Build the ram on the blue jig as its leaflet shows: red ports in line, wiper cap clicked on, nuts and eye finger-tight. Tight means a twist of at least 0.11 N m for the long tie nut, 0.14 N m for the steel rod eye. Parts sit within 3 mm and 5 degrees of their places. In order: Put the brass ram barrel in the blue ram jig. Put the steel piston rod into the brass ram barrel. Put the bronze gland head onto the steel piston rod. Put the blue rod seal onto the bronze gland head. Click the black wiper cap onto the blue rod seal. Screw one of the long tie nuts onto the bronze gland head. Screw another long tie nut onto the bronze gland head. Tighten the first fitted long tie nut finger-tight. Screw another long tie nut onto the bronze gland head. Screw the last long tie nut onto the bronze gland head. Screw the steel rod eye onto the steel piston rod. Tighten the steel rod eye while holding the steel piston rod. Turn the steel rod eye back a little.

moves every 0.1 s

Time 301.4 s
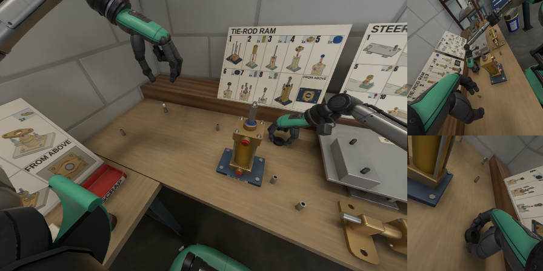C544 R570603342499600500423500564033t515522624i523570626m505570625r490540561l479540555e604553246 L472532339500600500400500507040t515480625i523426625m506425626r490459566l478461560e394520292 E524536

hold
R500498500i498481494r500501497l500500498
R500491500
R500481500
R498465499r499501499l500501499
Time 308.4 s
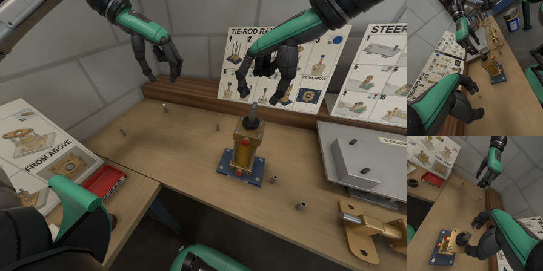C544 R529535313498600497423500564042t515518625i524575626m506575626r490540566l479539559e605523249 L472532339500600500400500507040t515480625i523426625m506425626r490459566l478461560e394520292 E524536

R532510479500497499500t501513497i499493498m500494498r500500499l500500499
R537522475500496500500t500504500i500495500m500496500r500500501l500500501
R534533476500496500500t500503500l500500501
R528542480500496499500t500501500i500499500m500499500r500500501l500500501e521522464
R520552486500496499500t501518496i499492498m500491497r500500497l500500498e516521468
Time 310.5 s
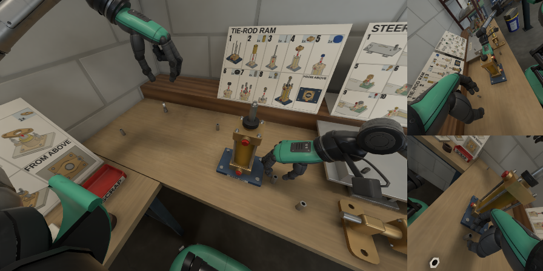C544 R550594299500600500413500548027t515526624i524568625m506568625r490540566l478539559e619550220 L472532339500600500400500507040t515480625i523426625m506425626r490459566l478461560e394520292 E524536

R500513500
R500511499
hold
hold
R500500500
Rt500505500i500495500m500495500
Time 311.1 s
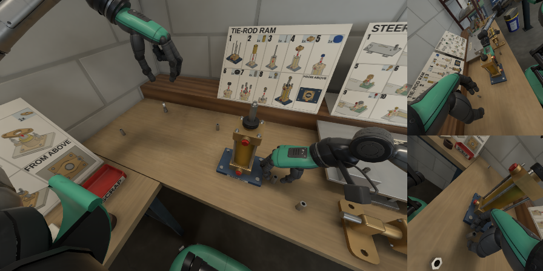C544 R550599299500600500413500548027t515526624i524568625m506568625r490540566l478539559e619551220 L472532339500600500400500507040t515480625i523426625m506425626r490459566l478461560e394520292 E524536

hold
Ri500495500m500495500
Rt500504500i500494500m500495500
Ri500495500m500495500
Rt500504500i500494500m500495500
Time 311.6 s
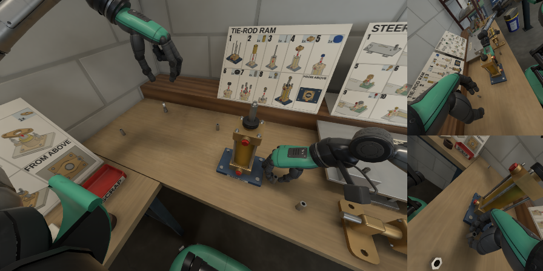C544 R550599299500600500413500548012t515533624i524559626m506560625r490540566l478539559e619552220 L472532339500600500400500507040t515480625i523426625m506425626r490459566l478461560e394520292 E524536

Rt500504500i500494500m500495500
Rt500499500m500497500
Rt501506498i499497498m500497498
Rt501514495i498496497m500495496r500500497l501501498
Rt502519493i498494497m500494496
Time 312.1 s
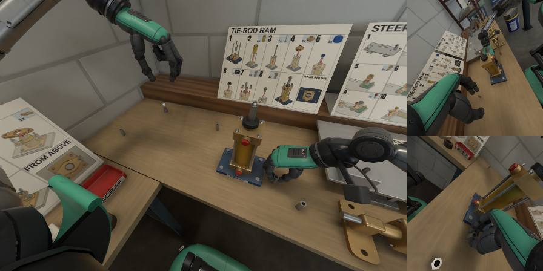C544 R550599299500600500413500548007t515534624i524556625m506557625r490540565l479539559e619552220 L472532339500600500400500507040t515480625i523426625m506425626r490459566l478461560e394520292 E524536

Rt502517494r500500497l501500497
Rt502515495i498492497m499492497r500500497l500500498
Ri498491497l500500498
Rr500500497l500500498
hold
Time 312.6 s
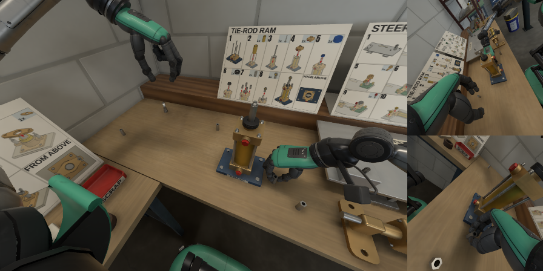C544 R550599299500600500413500548005t515536623i524556625m505556625r490540560l479540555e619552220 L472532339500600500400500507040t515480625i523426625m506425626r490459566l478461560e394520292 E524536

Rm500494497r500501497l500501498
R500495500
R500487500
R500474500t501514495r500501498l500501498
R499460501500499500500
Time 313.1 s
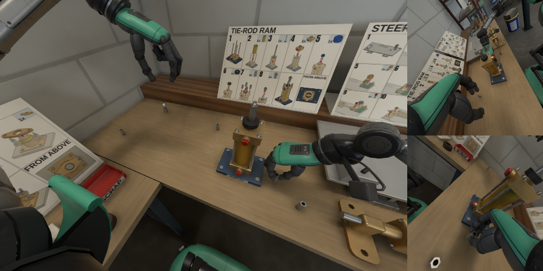C544 R550594299500600500412500548005t515536623i524556626m505556625r490541557l478541552e619550220 L472532339500600500400500507040t515480625i523426625m506425626r490459566l478461560e394520292 E524536

R498449502e501481510
R497442504500498500500r499502499e500479514
R495441507500498500500e497479519
R492441511e493480525
R488444517500499500500e489479531
